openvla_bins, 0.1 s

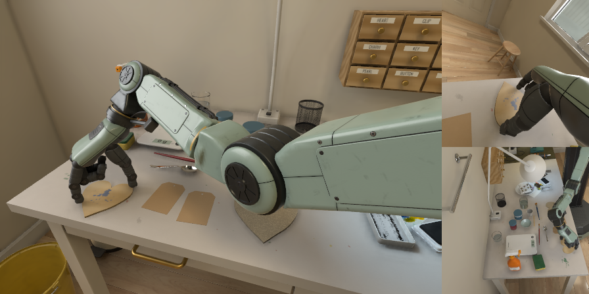R -268 97 578, 0 86 51, -88 24 -40, 66, tips 19 -2 149, 20 115 150, 8 52 89, -13 48 80. Camera 403, 0 -86 -51

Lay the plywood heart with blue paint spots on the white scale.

127 129 129 128 128 128 146 128 128 128 128 128 128 128 128 128 128 128 128
